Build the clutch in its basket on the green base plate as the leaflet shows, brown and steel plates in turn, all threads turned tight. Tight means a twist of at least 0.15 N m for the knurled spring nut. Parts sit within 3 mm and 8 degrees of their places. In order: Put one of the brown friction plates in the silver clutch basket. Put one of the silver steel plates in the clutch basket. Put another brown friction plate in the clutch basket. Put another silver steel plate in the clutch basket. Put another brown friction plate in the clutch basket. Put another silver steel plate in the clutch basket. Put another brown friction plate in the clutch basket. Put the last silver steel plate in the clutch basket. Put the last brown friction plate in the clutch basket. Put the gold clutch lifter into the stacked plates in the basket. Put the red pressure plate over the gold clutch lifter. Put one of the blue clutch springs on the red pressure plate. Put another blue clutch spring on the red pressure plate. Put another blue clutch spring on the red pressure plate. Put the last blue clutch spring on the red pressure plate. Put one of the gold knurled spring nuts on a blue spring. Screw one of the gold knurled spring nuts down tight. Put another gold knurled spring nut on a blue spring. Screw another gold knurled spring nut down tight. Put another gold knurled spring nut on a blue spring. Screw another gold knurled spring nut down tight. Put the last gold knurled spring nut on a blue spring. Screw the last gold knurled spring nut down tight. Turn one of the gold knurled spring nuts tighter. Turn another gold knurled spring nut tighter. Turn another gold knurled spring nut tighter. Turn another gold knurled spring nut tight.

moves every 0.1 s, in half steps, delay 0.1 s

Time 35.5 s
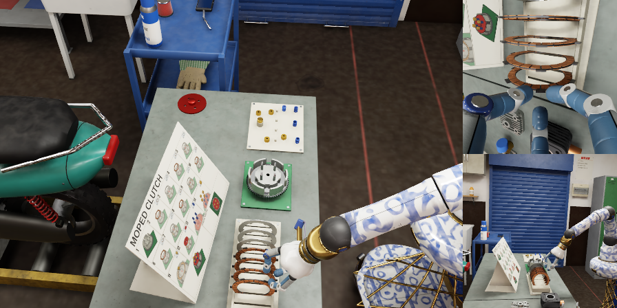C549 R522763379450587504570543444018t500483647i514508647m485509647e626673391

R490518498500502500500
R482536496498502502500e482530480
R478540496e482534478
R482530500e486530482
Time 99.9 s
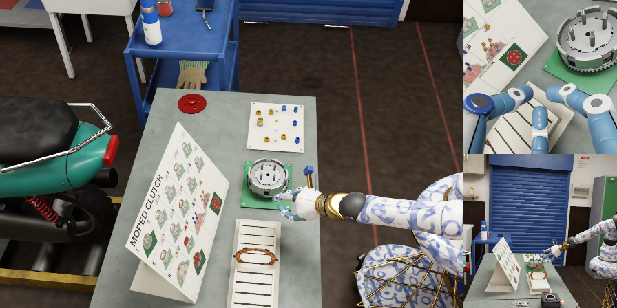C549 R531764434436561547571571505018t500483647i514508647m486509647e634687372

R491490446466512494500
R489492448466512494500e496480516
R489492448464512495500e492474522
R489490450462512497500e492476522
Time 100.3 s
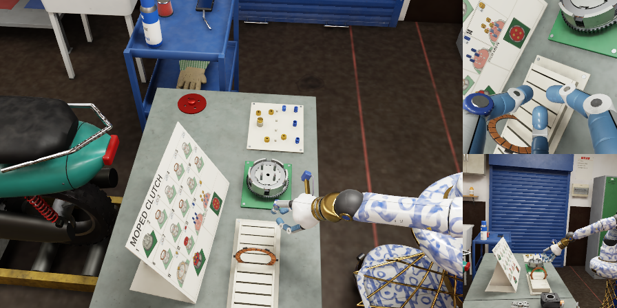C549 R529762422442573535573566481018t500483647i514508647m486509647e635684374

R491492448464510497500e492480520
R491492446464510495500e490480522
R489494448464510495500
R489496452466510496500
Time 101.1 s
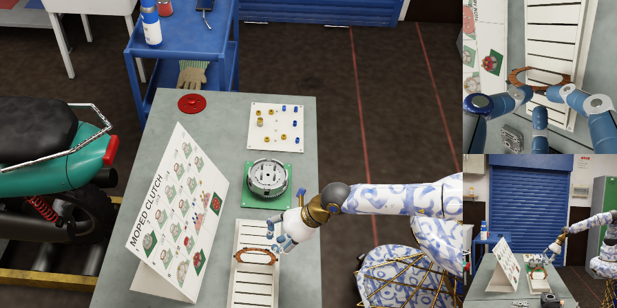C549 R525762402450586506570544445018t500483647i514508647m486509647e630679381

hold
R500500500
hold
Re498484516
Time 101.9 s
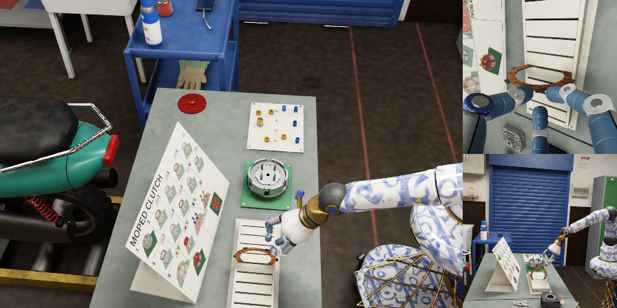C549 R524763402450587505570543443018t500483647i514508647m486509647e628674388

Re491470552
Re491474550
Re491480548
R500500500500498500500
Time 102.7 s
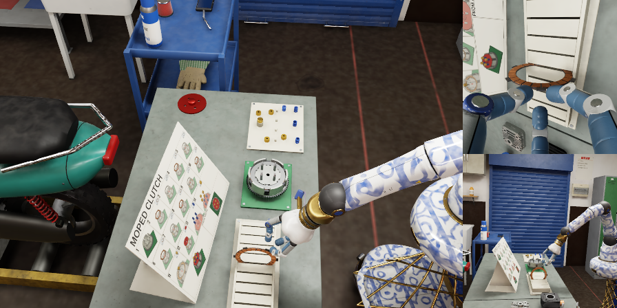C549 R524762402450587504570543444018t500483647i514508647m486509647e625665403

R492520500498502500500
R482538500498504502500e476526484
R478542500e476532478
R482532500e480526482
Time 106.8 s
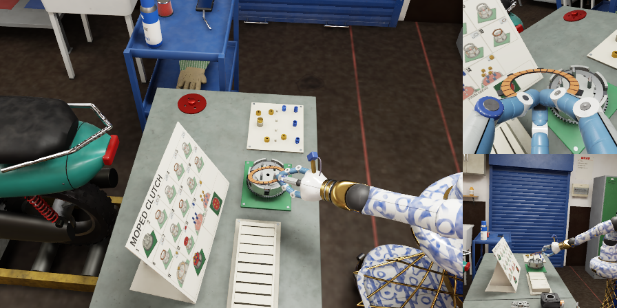C549 R532755450428540556565566537001t500493646i506503646m491505646e631689372

R515534556536488503500
R515548552534488506500
R513552542526492504500
R508544528518494502500
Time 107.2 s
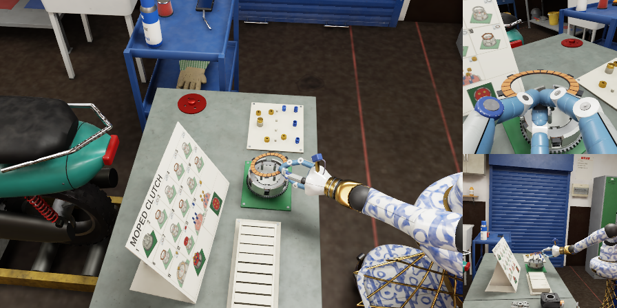C549 R535762463421520558558554561001t500493646i506503646m491505646e622704371

R504526514
R502510506t499509495i488498493m514489490
Re504510494
hold
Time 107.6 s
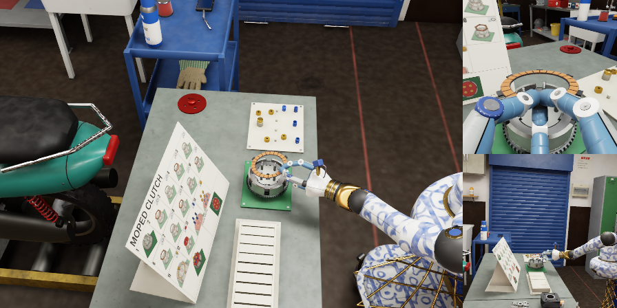C549 R536768467419515557556550567001t500493646i506503646m491505646e617714371

Ri488493492m515492491
R500500500
R498516500498500498500
R498532502494500496500
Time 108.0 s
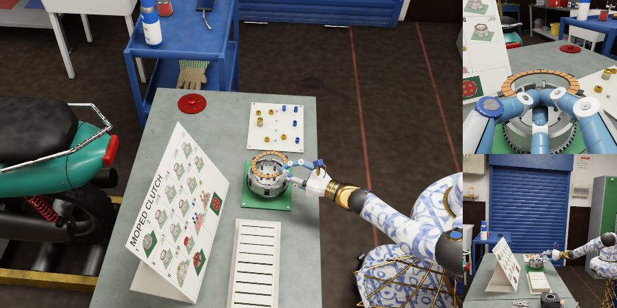C549 R536768467419515557556550566001t500493646i506503646m491506646e618715370

R498538502
R500532500
R502526500
R500520500i487495492m514490491
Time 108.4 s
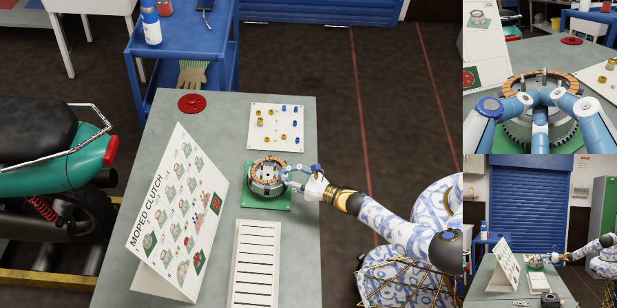C549 R535774467419518557557550565001t500493646i506502646m491506646e616718372

R500512500
hold
hold
R500500500
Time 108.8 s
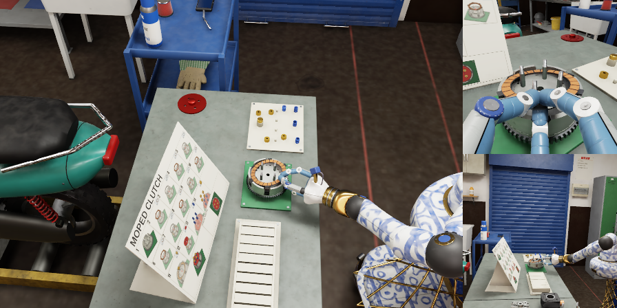C549 R536778467419518557557550565001t500493646i506503646m491505646e615721372

R500500500498500498500t500507496i490496494m511493494
R500502500494500490500t500502499i497499498m504497498
R500502500490498484500t500499500i501500500m499500500
R500502500486498480500t500499500i501501500m499501500
R500500500484500478500t500498500i501501500m499501500e485408546
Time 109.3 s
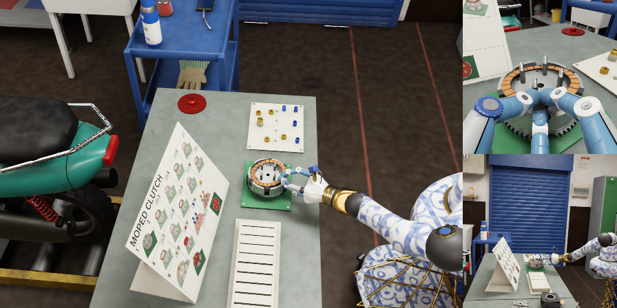C549 R536779467421525555560549563003t500491646i507503646m490506647e614715374

R502498500484500478500t500498500i502501500m499501500
R502498498488500482500t500494500i506504500m496502499e495424546
R506500494492500488500t500494500m495502499
R510502492494500494500m496501499e500464522
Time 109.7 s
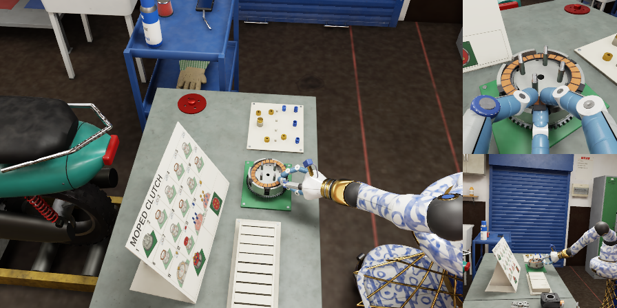C549 R536779467425541552567546559009t500488646i510504646m488508647e612698383

R516500488496498496500i502502501e504466518
R520494486496502496500e512462514
R528474484496516494500m501499500e538452497
R534458486494534490500t500499500e562460471
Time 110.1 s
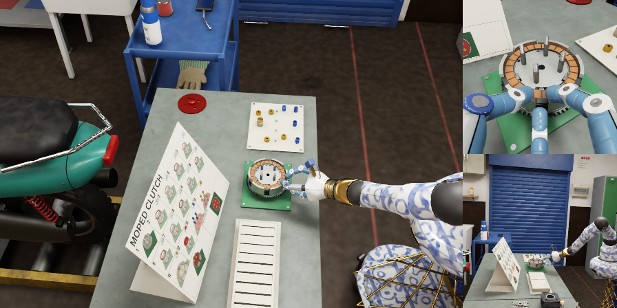C549 R539779465427546551568546557018t500484646i514508647m484509646e613690386

R538470491484550482500e567514429
R534490494474562478500e551588401
R530498492470566480500e523618416
R528500490466566482500
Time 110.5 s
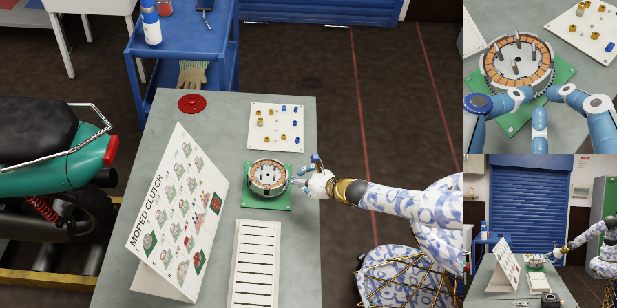C549 R548774464452559565587541526018t500483646i514508647m485508646e625692375

R532498496466568486500
R534500502464568489500
R534502502462568495500
R534502504462568499500
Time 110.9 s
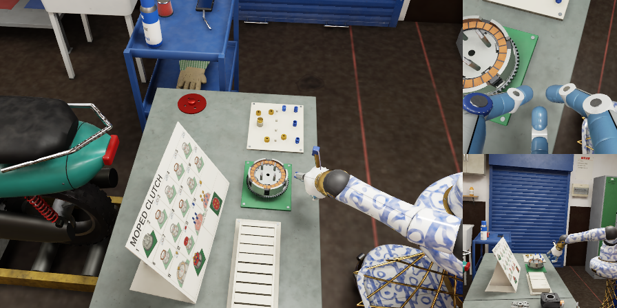C549 R554775462485577562592533481018t500483646i514508647m485508646e620704372

R536502503462568503500
R536502503462568509500
R536504503464566513500e471454558
R538504503466566516500e481450556
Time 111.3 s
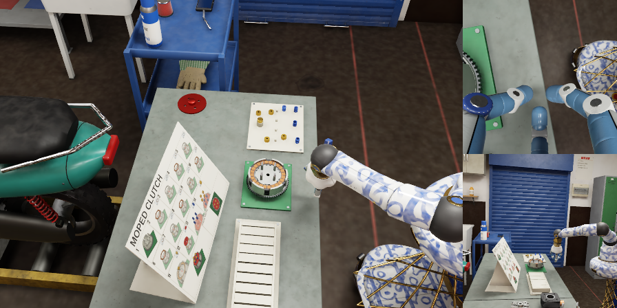C549 R563776462511593535566520428018t500483646i514508647m485508646e611699383

R540504503468566520500
R538504501472564522500
R530502502478556520500
R522502502486544516500
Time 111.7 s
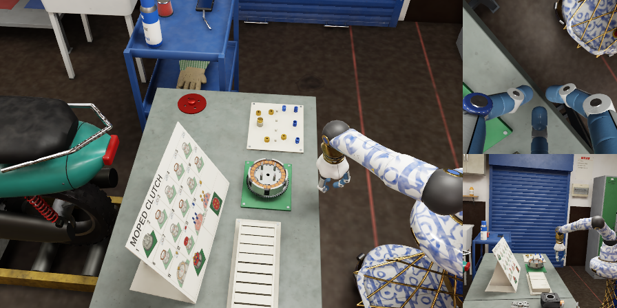C549 R571778462507599508523506403018t500483646i514508647m485508646e609689393

R512502500492524508500
R506500500
R500500500500500500500
hold
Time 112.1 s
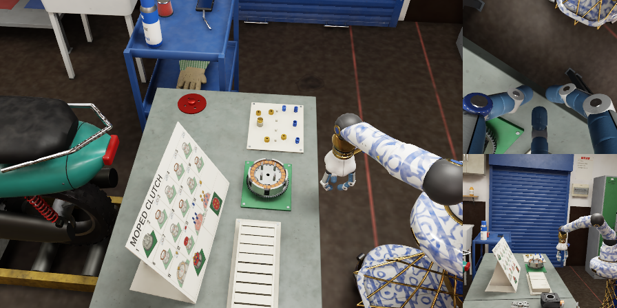C549 R574778462500600499502499400018t500483646i514508647m485508646e609686395

R500494500
R500472500
R500446500
R500422500e524472496
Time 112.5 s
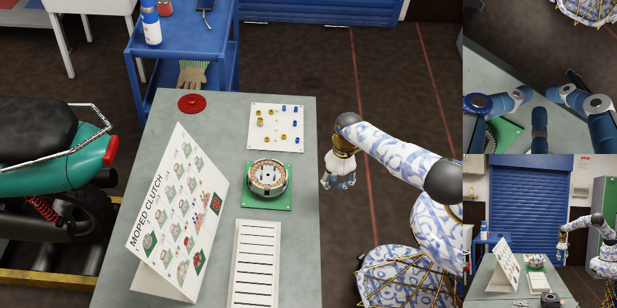C549 R574776462500600500503500400018t500483646i514508647m485508646e610685395

R500408500e528470496
R500404500e528468500
R500404502e526470504
R498404502
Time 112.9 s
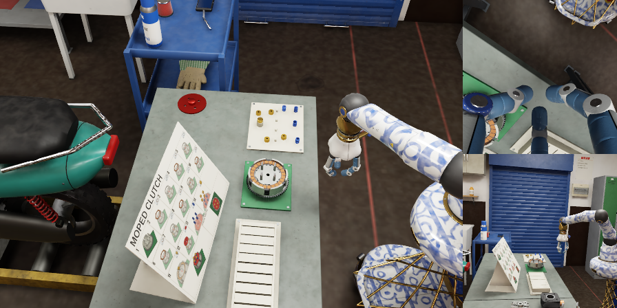C549 R574757462500600500503500400018t500483646i514508647m485508646e616678394

R498410500
R500428500
R500448500
R500472502
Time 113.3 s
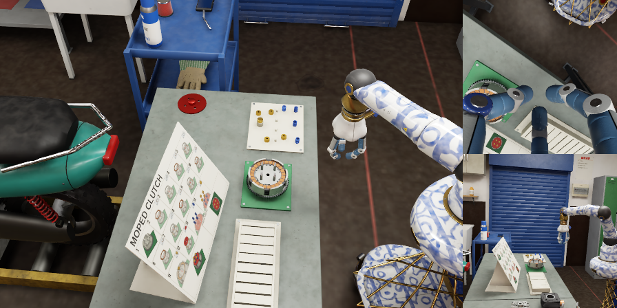C549 R574740462500600500503500400018t500483646i514508647m485508646e621673395

R500490502
hold
hold
hold
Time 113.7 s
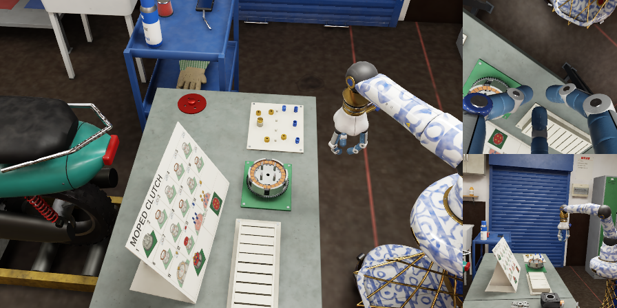C549 R574735462500600500503500400018t500483646i514508647m485508646e621672396

R496504502500498502500
R484512508500494508500
R468524518498488516500
R452534529498482524500
R437542539502476532500
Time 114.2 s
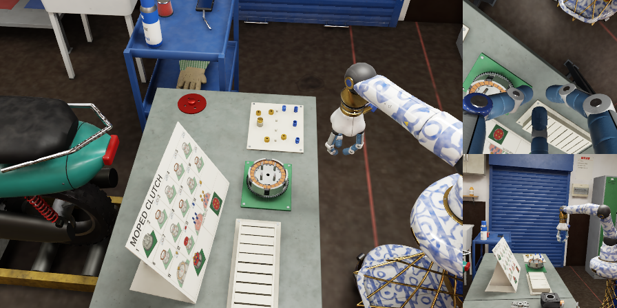C549 R571738464495600499508500400018t500483646i514508647m485508646e621671398

R427546547507476540500e495480546
R421544557513478546500e499472556
R421538567521482550500e503470560
R431530579529490550500e507470564
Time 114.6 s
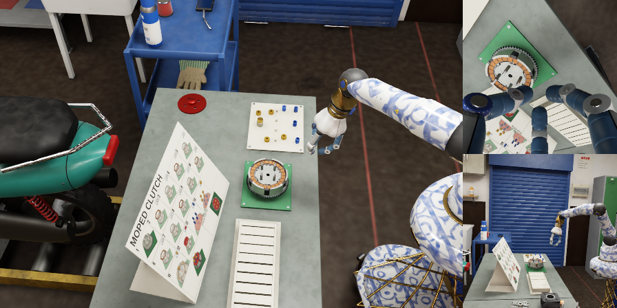C549 R555747473469595499524507403018t500483646i514508647m485508646e618668408

R449522589537498543500e515468566
R473516596544508533500e523466568
R503512598546518519500e529466566
R527504592544526507500e535468562
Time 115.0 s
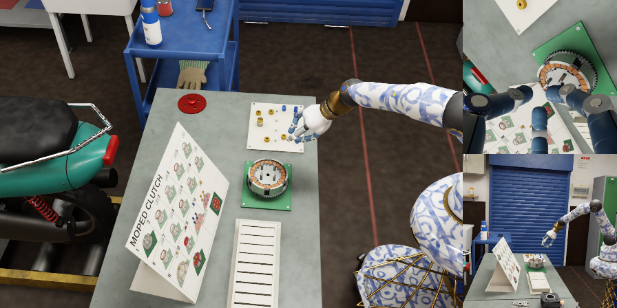C549 R542752492443580519520536409018t500483646i514508647m485508646e619662423

R527488572534534502500e537470553
R517476546520540502500e533476542
R512476520506540500500e526482530
R516486500494536496500e524488524
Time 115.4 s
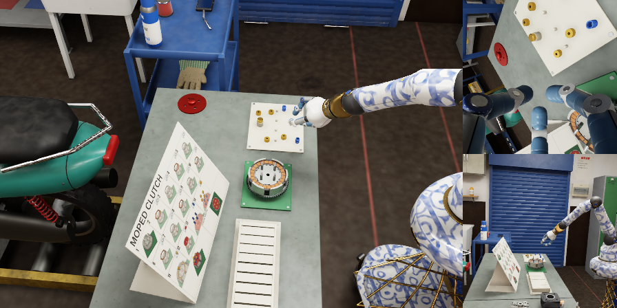C549 R547751508449570549499557418018t500483646i514508647m485508646e626656434

R524498480484530490500e522490520
R524502466480524488500e520490518
R521504456478518486500e518490516
R517504454476514488500e516492514
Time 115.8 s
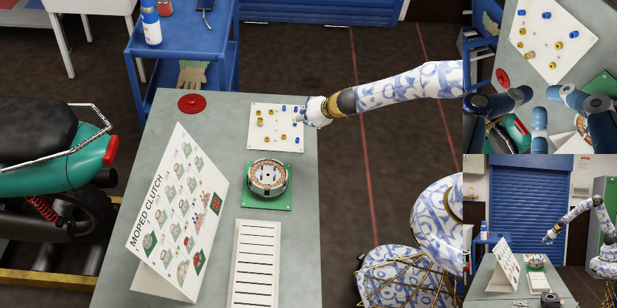C549 R552750505464577553483550415018t500483646i514508647m485508646e631654438

R513504456478508490500
R509502464484504492500
R506500478490502496500
R502500490494502498500
